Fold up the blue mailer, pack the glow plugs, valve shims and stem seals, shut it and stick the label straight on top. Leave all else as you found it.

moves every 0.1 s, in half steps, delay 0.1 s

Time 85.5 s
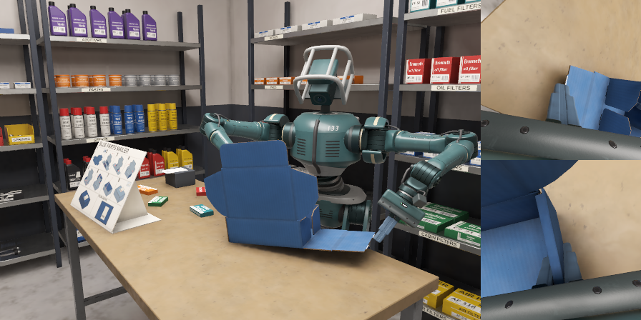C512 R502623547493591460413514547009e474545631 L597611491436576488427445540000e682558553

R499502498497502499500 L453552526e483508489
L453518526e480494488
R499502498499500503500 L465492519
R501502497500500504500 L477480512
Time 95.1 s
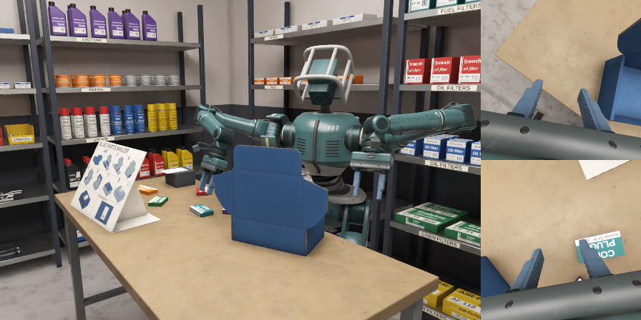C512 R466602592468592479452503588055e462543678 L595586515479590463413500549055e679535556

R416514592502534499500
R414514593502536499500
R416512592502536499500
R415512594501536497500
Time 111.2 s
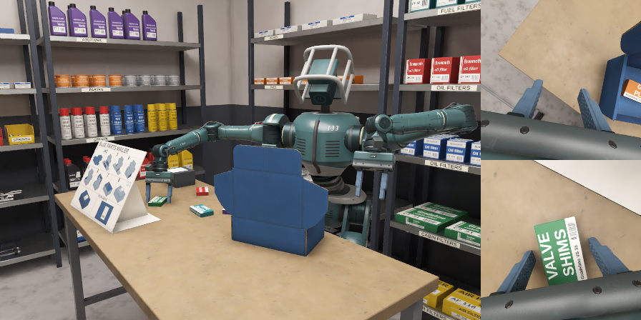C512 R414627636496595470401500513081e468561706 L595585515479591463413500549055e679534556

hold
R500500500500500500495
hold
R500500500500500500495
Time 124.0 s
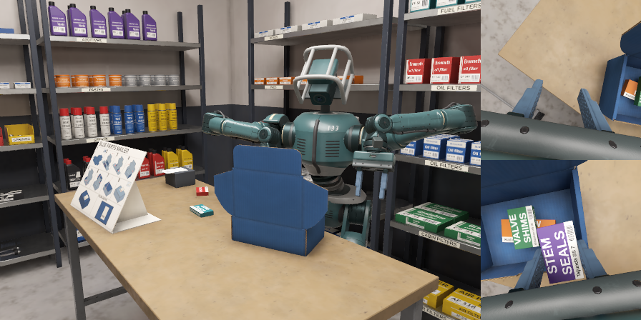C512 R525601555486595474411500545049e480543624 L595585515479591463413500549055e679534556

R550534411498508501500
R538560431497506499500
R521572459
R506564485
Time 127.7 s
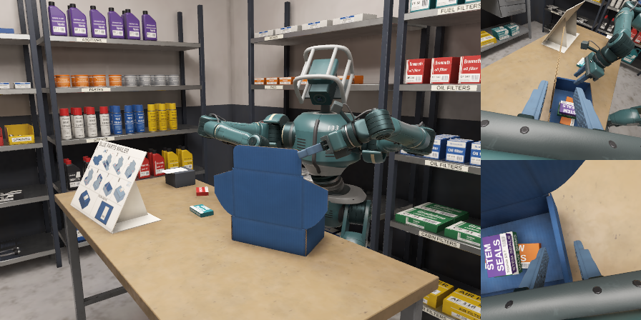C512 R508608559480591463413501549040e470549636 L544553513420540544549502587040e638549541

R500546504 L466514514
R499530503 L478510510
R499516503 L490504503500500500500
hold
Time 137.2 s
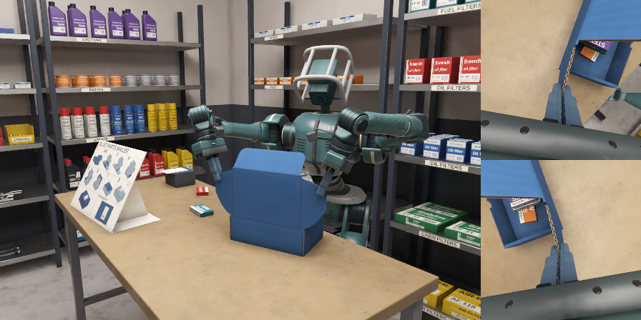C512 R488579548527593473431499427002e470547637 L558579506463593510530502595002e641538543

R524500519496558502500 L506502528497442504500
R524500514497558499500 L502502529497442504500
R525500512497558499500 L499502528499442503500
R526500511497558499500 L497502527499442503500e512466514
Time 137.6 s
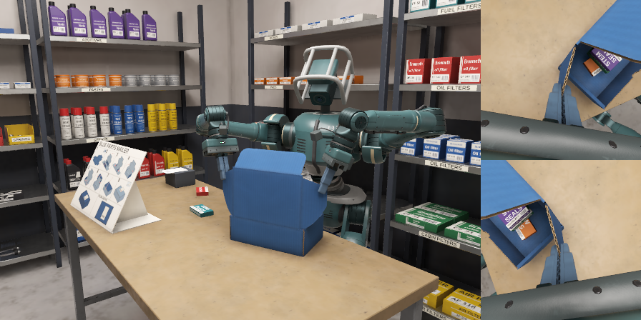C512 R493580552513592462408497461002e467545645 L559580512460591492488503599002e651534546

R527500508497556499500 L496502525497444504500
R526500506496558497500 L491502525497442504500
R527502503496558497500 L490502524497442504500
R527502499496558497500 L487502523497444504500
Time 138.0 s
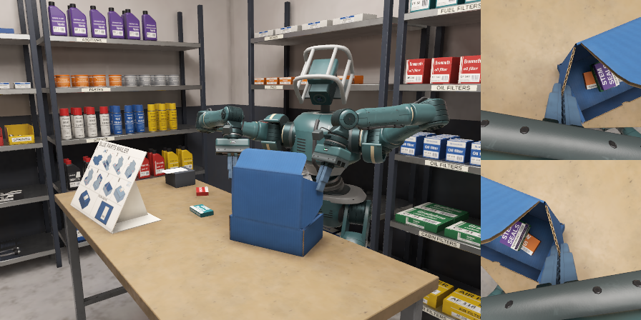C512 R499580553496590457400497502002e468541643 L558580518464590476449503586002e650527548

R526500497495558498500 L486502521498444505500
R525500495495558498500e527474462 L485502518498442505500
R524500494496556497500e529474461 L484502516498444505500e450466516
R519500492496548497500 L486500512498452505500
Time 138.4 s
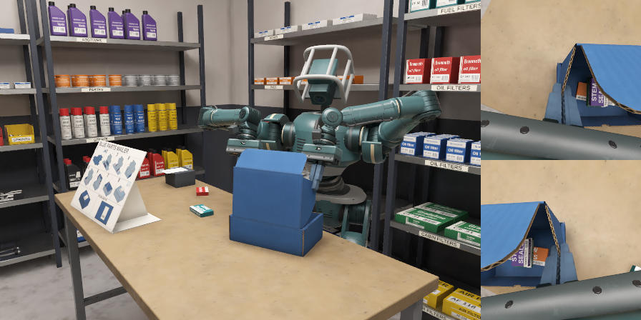C512 R505581553480589459409499542002e473537636 L554581523474589463419500559002e642520551

R513500495495536498500 L489500508496464505500
R511504503490520503500 L499506510490478508500
R509510513484508509500 L507510512482490510500
R510516522478502514500 L514516517474496512500
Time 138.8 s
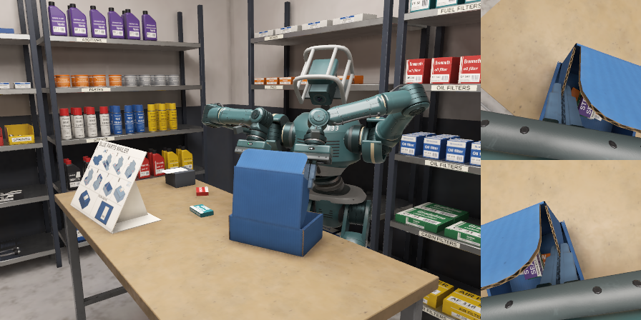C512 R508582552471586458420502560002e475536634 L553581525478586455409497540002e639517553

R512522526473502517500 L516522521469498515500
R513526527471502518500 L519528522468498517500
R514530526471502518500 L519530522468498517500
R513532525469502519500 L516534521468498517500e483508493
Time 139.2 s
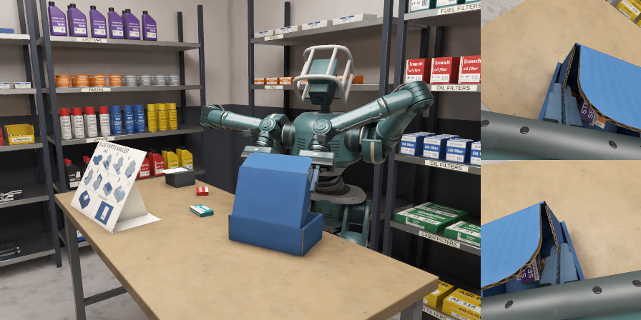C512 R511586557461571442420505559002e473538635 L555586530468571438409495541002e641517553

R512532523471502518500 L513534520468498517500e470514491
R510526518475502513500e505514484 L511528517475498513500
R507522512481502511500 L508522511481498511500
L505512504489498506500
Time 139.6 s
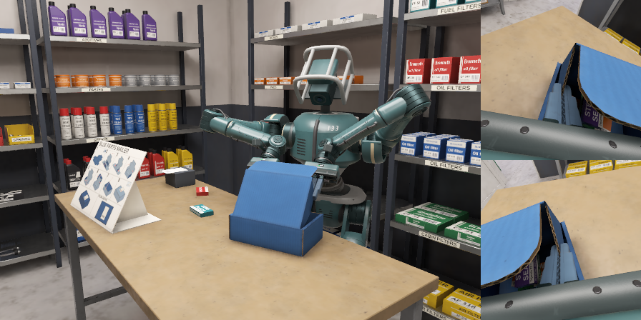C512 R513592561454553429419507558002e474542632 L558592534460553425410492543002e636521551

R499504503496500502500
R499500503500500500500
hold
L503502501499498498522
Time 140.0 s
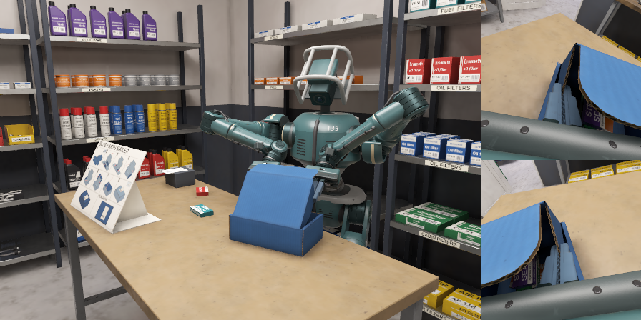C512 R513593562453550428419507558002e474542632 L558593534459550424410492543002e635521550

hold
L500500500500498500500
hold
hold
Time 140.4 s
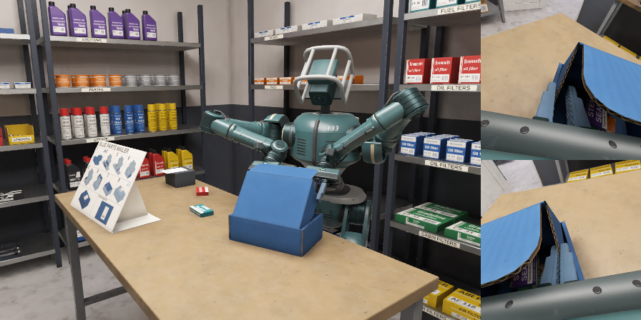C512 R513594562453551428419507558002e474542632 L558593534460550423410492542024e635521550

hold
L502498504
L512486518503502496500
L525474534507506492500
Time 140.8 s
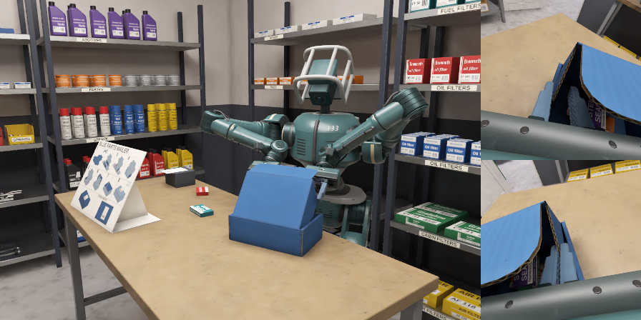C512 R513594562453551428419507558002e474542632 L559592536460551424410493543024e636520551

L540468535515512482500
L548470529521516475500e590482519
L533480518515512482500e567498509
hold
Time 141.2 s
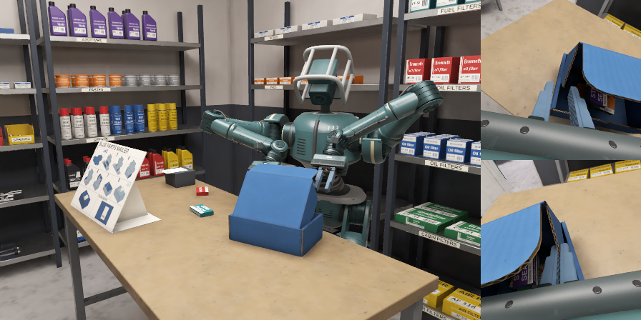C512 R513593562453551428419507558002e474542632 L567586542461564434414499550024e651516554

hold
hold
L528484480513500495540
L553466460526502490540e609524520
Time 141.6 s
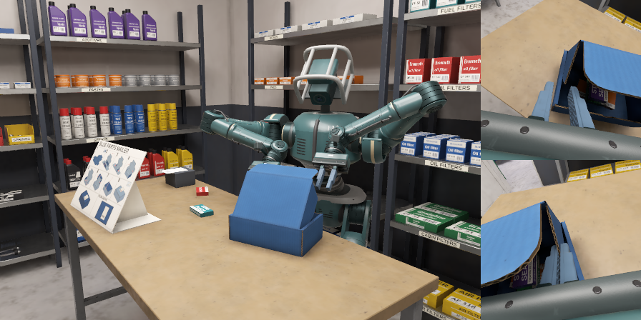C512 R513594562453551428419507558002e474542632 L569585541462567436414500551026e655517555

L560452451534512486540e621542521
R502498499 L550448454534526484540
L525446466526546481536
L501448477515564481500
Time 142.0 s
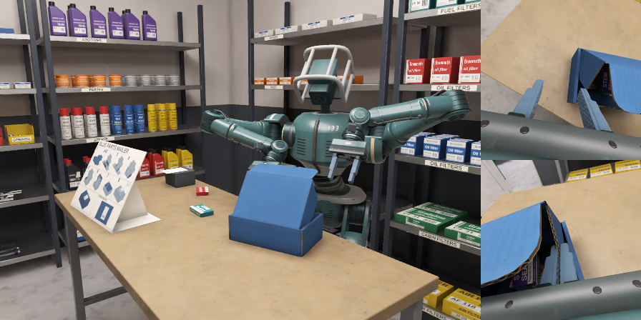C512 R513594562453551428419507559002e474542632 L579574531461583460424496565063e675524559

L485452485507572480500
L481456490506572481500
L475460496500572479500
L469468501492570477500
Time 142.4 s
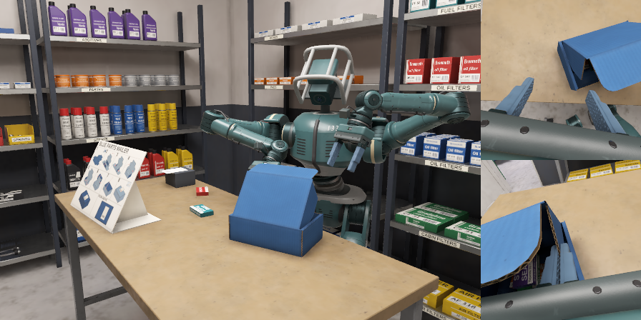C512 R513593562453551428419507559002e474542632 L575564528459590484466501594081e670525556

L460476510483566473500e430468488
L451486518472560470500
L444492526465556469500
L438496529463554470500
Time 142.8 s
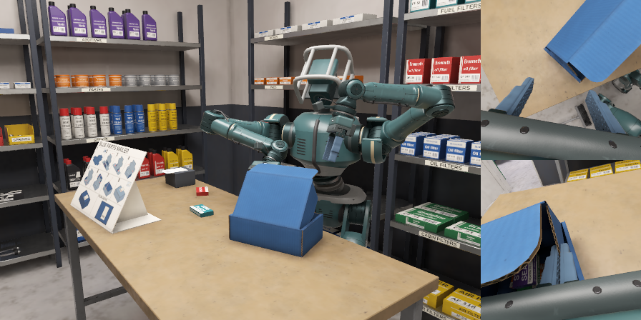C512 R513594562453551428419507559002e474542632 L565561532472594483513521597081e654518554

L428498535462550473500
L417500543466544475500e401462520
L407508551477528483500
L404516555489512492500
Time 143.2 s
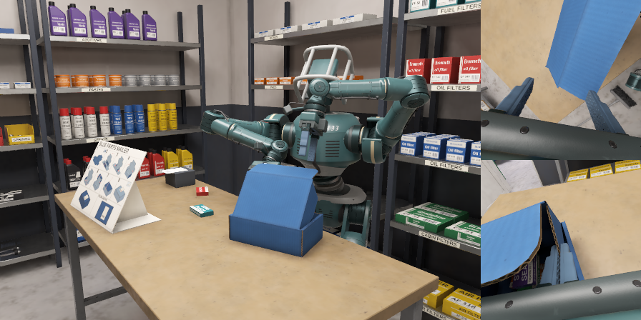C512 R513593562453551428419507558002e474542632 L548561541481593468546537581081e634511558

L426532543
L455544527
L482544510
L496534505
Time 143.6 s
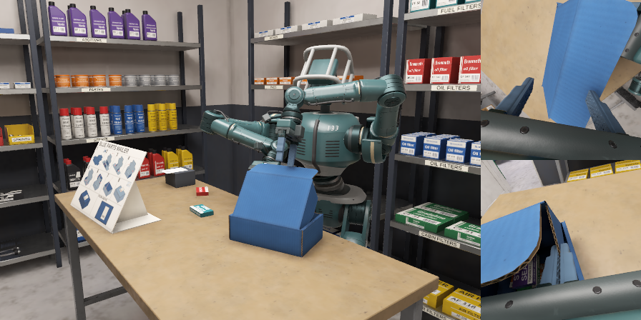C512 R513594562453551428419507559002e474542632 L537569547482593467547537580081e622512559

L500520500
hold
hold
hold
R500496500497500499522 L500504500
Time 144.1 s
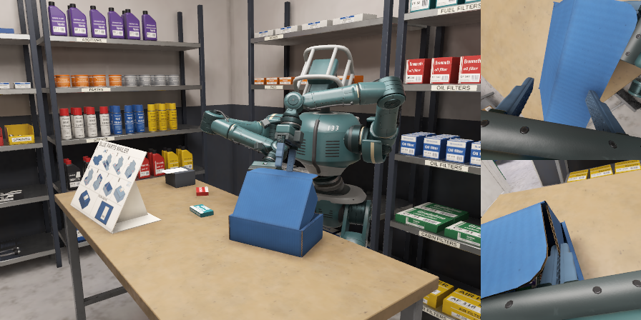C512 R513594562452551428419507558002e474542632 L537571548481593468547537580080e622513558

hold
hold
hold
hold
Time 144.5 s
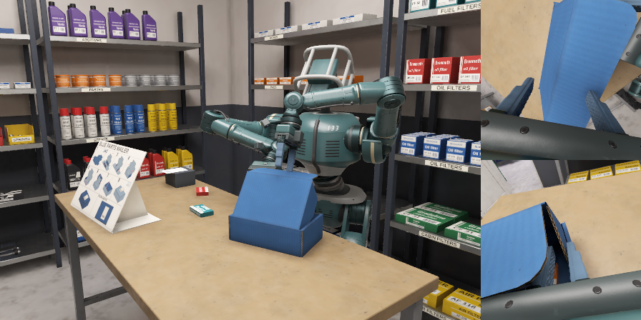C512 R513593562452550428419507558024e474542631 L537571548481593468547537580080e622513558

hold
R505494509504500498500
R514480526507498496500
R517468543513492495500
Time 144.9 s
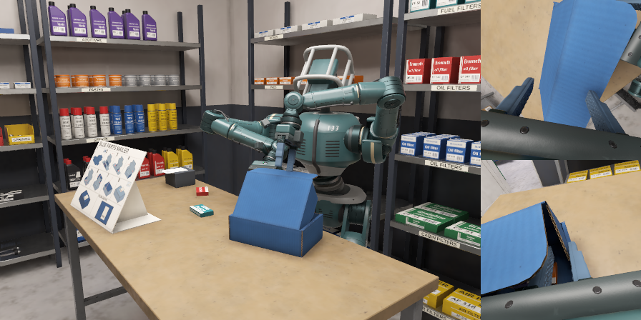C512 R514592564453552428419506558024e474541632 L537571548481593468547537580080e622513558

R508468557528486494500
R501474552528484494500
R500486530518490495500
hold
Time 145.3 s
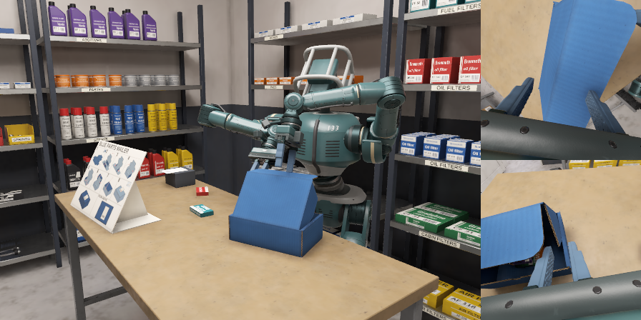C512 R515586574461564434414501551024e470536643 L537572548481593468547537580080e622513558

hold
hold
hold
R470484512510500490540
R438468525521500480540e467496602
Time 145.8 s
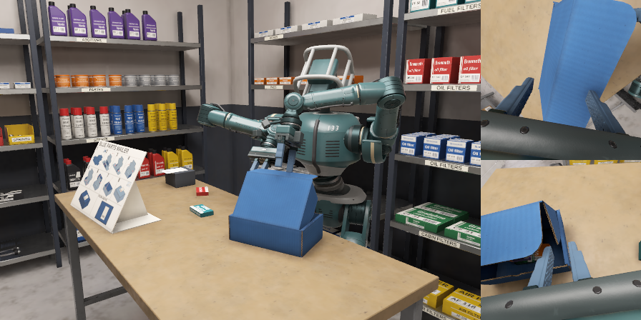C512 R515586574462566435414500551024e469536646 L537572548481593468547537580080e622513558

R416458525529500473540
R415460508535498472540 L500502500
R421472468537498475540 L502512504
R432486434537498480540 L508524510
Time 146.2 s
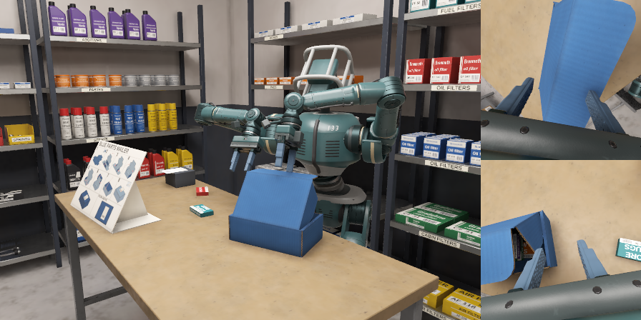C512 R498578576476584451414506551059e465536661 L537572548481593468547538580080e622513558

R441496416537498484537 L510536515e504500500
R445498412536498487500 L511544517e502500499
R468508408531500490500 L510544518
R496518404526500490500 L510542518500502500500
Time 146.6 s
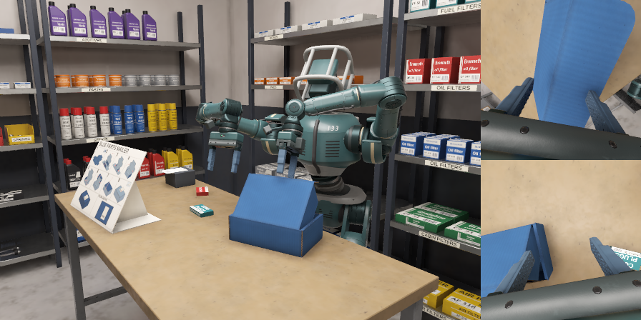C512 R486576559488596475414502551095e472535640 L539579551481593468547537580080e622514557

R530530404519500494500 L508534514
R555538408513500495500 L506526511
R568544412510500497500 L503514505
R566544416509500495500
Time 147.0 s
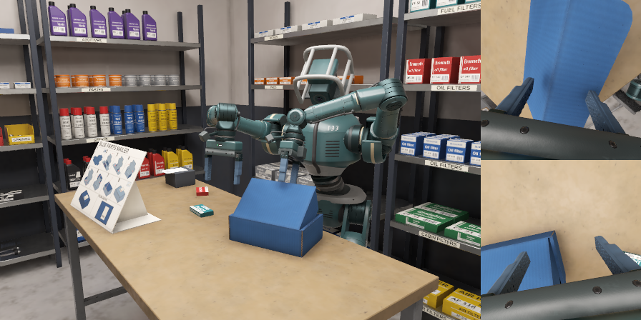C512 R493583539494599489414501551100e488539617 L541586554481593468547538580080e622515557

R554538432507500496500 L500502500
R542532452504500500500
R530526463503500501500
R528524464504500498500
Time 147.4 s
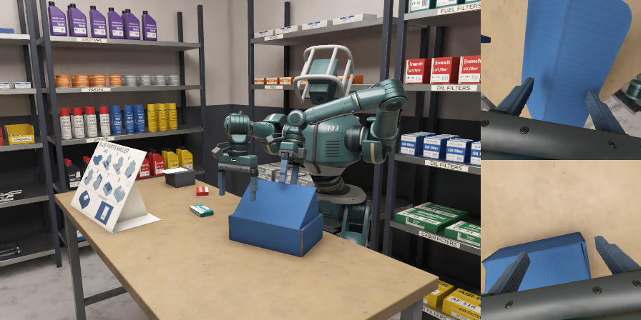C512 R504590526496600493414500551100e506545604 L541586554481593468547537580080e622515557

R528542471
R525576487503500501500
R514596501
R512590509
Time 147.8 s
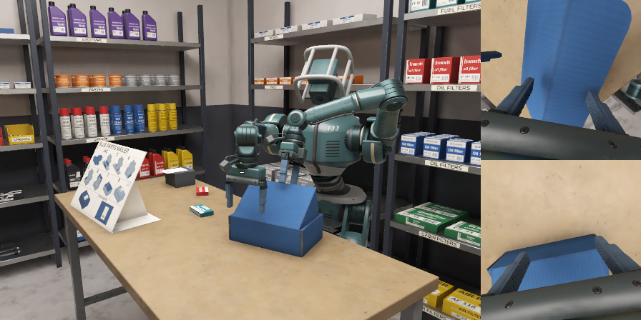C512 R509602522497600496414500551100e513553599 L541586554481593468547537580081e622515557

R509564513
R509540516
R508520514
R505510509
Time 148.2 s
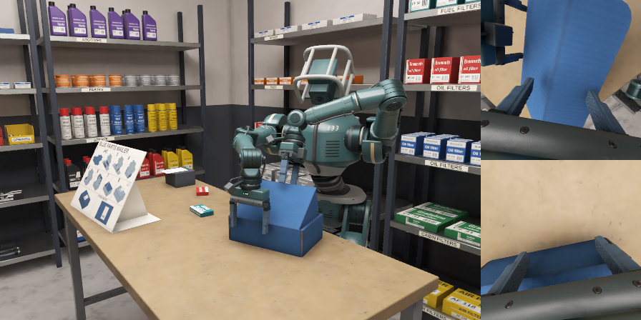C512 R511614525497600496414500551100e505556602 L541586554481593468548537580081e622515557

hold
R500500500
hold
L501506497498500501500
L500516496495500503500
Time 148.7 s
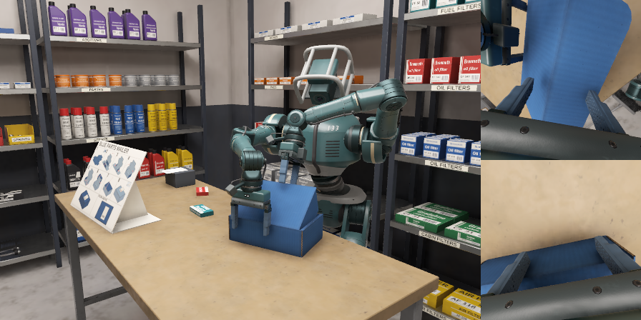C512 R512615525497600496414500551100e504556603 L541586554481593468548537580081e622515557

L500526491491500505500
L498528488491502505500
L494524485491502505500
L490516482491500505500
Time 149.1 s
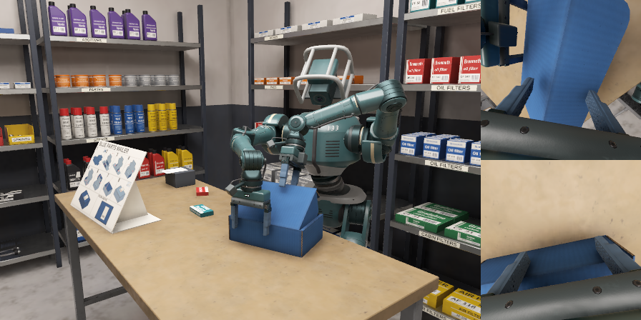C512 R512615525497600496414500551100e504556603 L540591552478590464547543577081e621516556

L489510481491500505500
L488504479491500505500
L488502477491500505500
L488504477
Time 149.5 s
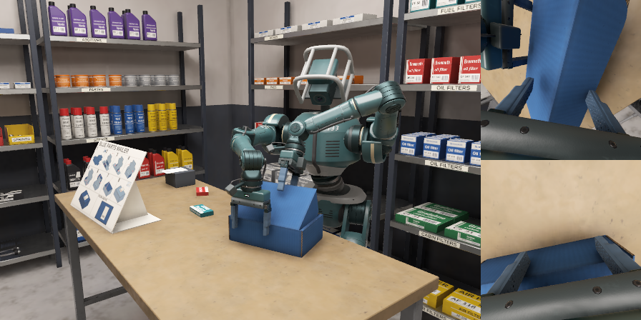C512 R512615525497600496414500552100e504556602 L538592549475588459545548575081e620517556

L490512482500500500500
L498522492505500497500
L500530500511500494500
L501532502514500492500e487516493
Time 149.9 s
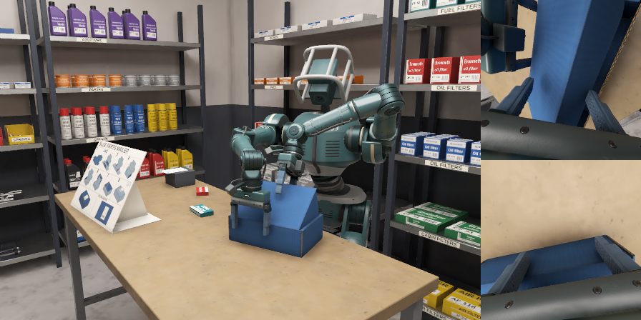C512 R512615525497600496414500552100e504556602 L537596547476589460546546576081e619520554

L501532502516500491500
L501534502517500489500
L501532502517500489497
L501520502
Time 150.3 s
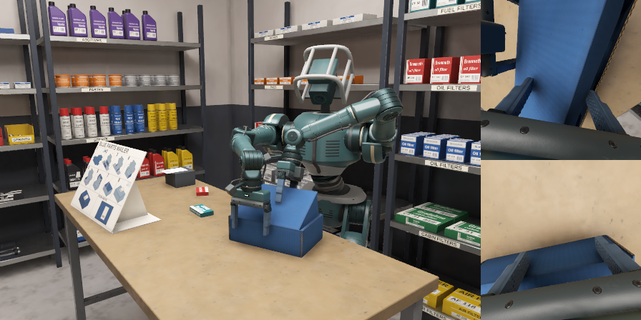C512 R512615525497600496414500552100e504556602 L537602547482594471549535580081e616524552

L500510500505500497500
hold
hold
hold
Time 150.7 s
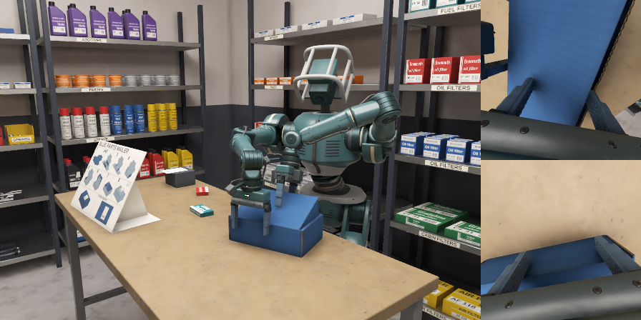C512 R512615525497600496414500552100e505556602 L537603547483595473549532581080e616524552

hold
L508506510508500493516
L513506520515498490500
L512506518518500490500
R499496498 L509508513518500490500
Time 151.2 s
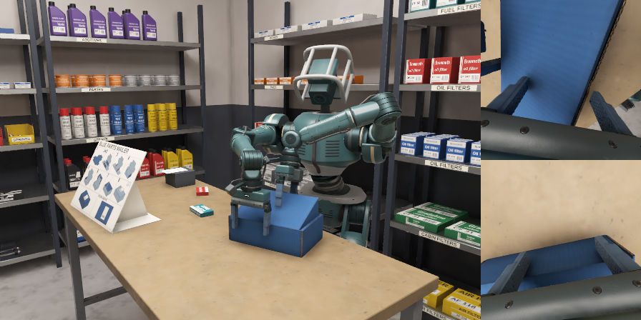C512 R512615525497600496414500551100e504556602 L539603550487597480550524583096e616526551

R494474494 L506510511518500488500
R488448491 L506512511524500485500
R470430507495500503500 L505514509525500484500
R449426532489502506500 L504514507524500485500
